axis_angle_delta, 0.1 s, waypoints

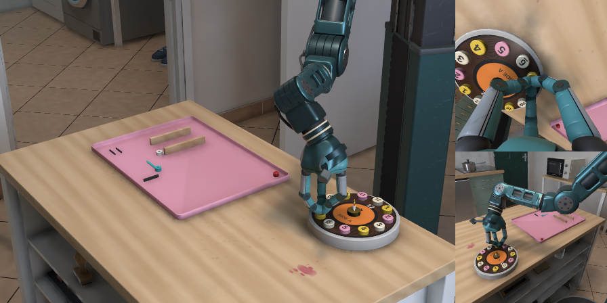R 269 451 51, 0 1 -100, 71 -70 -1, 0, tips 0 -6 149, 5 3 150, -5 3 150. Base. Camera 684 1746 860, -15 -88 -45, -98 18 -2

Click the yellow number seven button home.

position: 0.1 0.2 1.1; rotation: -0.98 0.19 0.00 0.7; gripper: 6.1; thumb: 0.0 3.6 -3.2; index: -4.1 -2.4 -5.2; middle: 4.3 -2.5 -5.3
base: -0.1 0.0 0.0
